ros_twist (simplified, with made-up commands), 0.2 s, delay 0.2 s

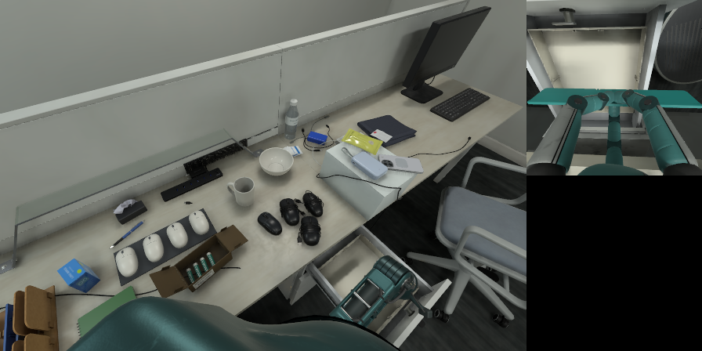R 481 -97 722, 5 7 -100, -71 70 1, 1, tips 0 -8 151, 6 3 151, -10 6 152. Base. Head 41 49. Camera 91 51 1511, 49 43 -76, 66 -75 0

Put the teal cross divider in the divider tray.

twist: {linear: {x: 0.000, y: 0.000, z: 0.000}, angular: {x: 0.00, y: 0.00, z: 0.00}}
gripper: {position: 0.000}
thumb: {thumb_x: 0.000, thumb_y: 0.000, thumb_z: 0.000}
index: {index_x: 0.000, index_y: 0.000, index_z: 0.000}
middle: {middle_x: 0.000, middle_y: 0.000, middle_z: 0.000}
cmd_vel: {linear: {x: 0.139, y: 0.000}, angular: {z: 0.03}}
head: {pan: 0.00, tilt: 0.00}
